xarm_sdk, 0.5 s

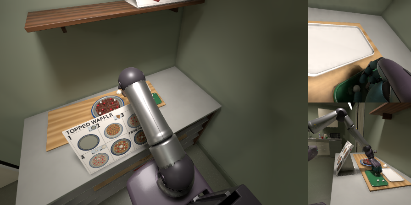R 669 -112 24, 0 0 -100, 46 -89 0, 10, tips 17 29 107, 18 64 108, 7 43 74, -10 40 66, -21 39 59. Base. Camera 11 116 807, 56 -32 -76, -49 -87 0
arm.set_servo_cartesian([669.4, -112.0, 23.9, -179.9, -0.2, 27.3])
arm.set_gripper_position(84)
arm.move_thumb(17.1, 29.2, 106.7)
arm.move_index(17.8, 64.2, 108.2)
arm.move_middle(6.6, 43.3, 73.6)
arm.move_ring(-9.9, 40.2, 66.2)
arm.move_little(-21.4, 38.9, 59.4)
base.move(0.0, 0.0, 0.0)

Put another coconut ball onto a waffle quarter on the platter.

arm.set_servo_cartesian([669.6, -111.0, 19.5, -179.9, -0.2, 27.4])
arm.set_gripper_position(46)
arm.move_thumb(17.1, 34.2, 106.7)
arm.move_index(17.8, 58.2, 108.2)
arm.move_middle(6.6, 43.4, 73.7)
arm.move_little(-20.8, 38.9, 59.0)
base.move(0.0, 0.2, 0.0)
